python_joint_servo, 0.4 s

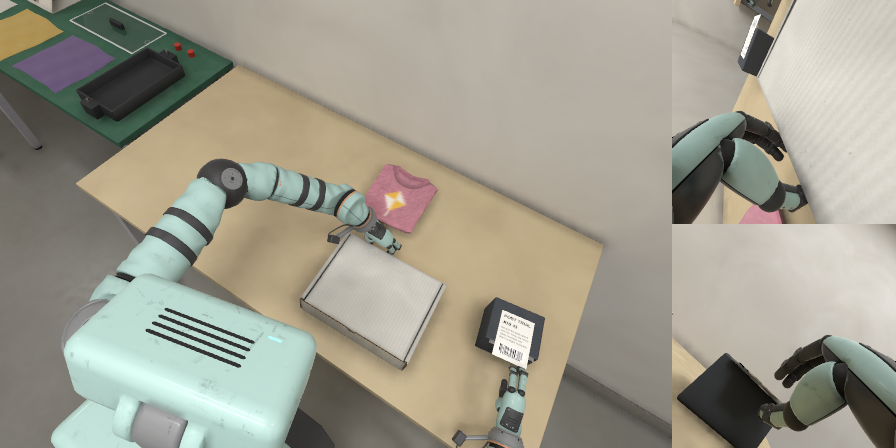R joints 9 77 -41 111 -67 -54 161, 495 -358 878, 85 14 -50, 50 8 86, 30, tips 12 18 105, 17 60 105, 4 61 105. L joints 103 35 -115 70 -41 23 107, 624 38 855, 29 5 -96, -15 99 0, 40, tips 13 -13 104, 18 -66 105, 3 -65 105. Torso joints 219. Base. Camera 104 -119 1745, 48 27 -84, 56 -82 5
right.servo_j([0.154, 1.345, -0.712, 1.944, -1.162, -0.949, 2.802])
right.gripper.move(0.030)
right.move_thumb(0.012, 0.018, 0.105)
right.move_index(0.017, 0.060, 0.105)
right.move_middle(0.004, 0.061, 0.105)
left.servo_j([1.789, 0.619, -2.004, 1.214, -0.716, 0.407, 1.869])
left.gripper.move(0.040)
left.move_thumb(0.013, -0.013, 0.104)
left.move_index(0.018, -0.066, 0.105)
left.move_middle(0.003, -0.065, 0.105)
torso.move(0.219)
base.move(0.000, 0.000, 0.000)

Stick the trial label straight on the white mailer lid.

right.servo_j([0.168, 1.336, -0.714, 1.937, -1.158, -0.938, 2.791])
right.gripper.move(0.028)
right.move_thumb(0.012, 0.020, 0.105)
right.move_index(0.017, 0.059, 0.105)
right.move_middle(0.004, 0.059, 0.105)
left.move_thumb(0.013, -0.013, 0.105)
left.move_index(0.018, -0.065, 0.105)
